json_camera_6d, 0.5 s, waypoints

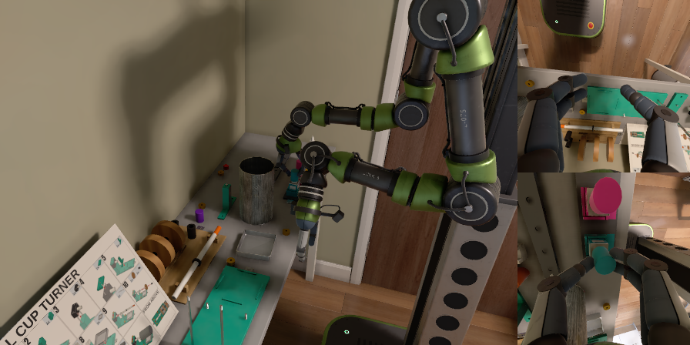R 130 -2 1610, 22 84 49, 96 -8 -29, 21, tips 0 -21 145, 12 17 146, -12 17 146. L 117 192 1128, -2 85 53, -30 50 -81, 47, tips 0 33 145, 12 -31 147, -12 -31 147. Base. Camera 1751, 2 -85 -53
{"right": {"position": [0.130, -0.002, 1.610], "rotation": [0.201, -0.534, 0.821, 0.955, -0.079, -0.285], "gripper": 0.021, "thumb": [0.000, -0.021, 0.145], "index": [0.012, 0.017, 0.146], "middle": [-0.012, 0.017, 0.146]}, "left": {"position": [0.117, 0.192, 1.128], "rotation": [0.954, 0.172, -0.245, -0.298, 0.501, -0.812], "gripper": 0.047, "thumb": [0.000, 0.033, 0.145], "index": [0.012, -0.031, 0.147], "middle": [-0.012, -0.031, 0.147]}, "base": [0.000, 0.000, 0.000]}

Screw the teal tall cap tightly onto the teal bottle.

{"right": {"position": [0.131, -0.001, 1.610], "rotation": [-0.345, -0.517, 0.783, 0.917, -0.363, 0.165], "gripper": 0.031, "thumb": [0.000, -0.026, 0.145], "index": [0.012, 0.021, 0.146], "middle": [-0.012, 0.022, 0.146]}, "left": {"position": [0.117, 0.191, 1.128], "rotation": [0.954, 0.171, -0.245, -0.298, 0.501, -0.813], "gripper": 0.047, "thumb": [0.000, 0.033, 0.145], "index": [0.012, -0.032, 0.146], "middle": [-0.012, -0.032, 0.146]}, "base": [0.000, 0.000, 0.000]}
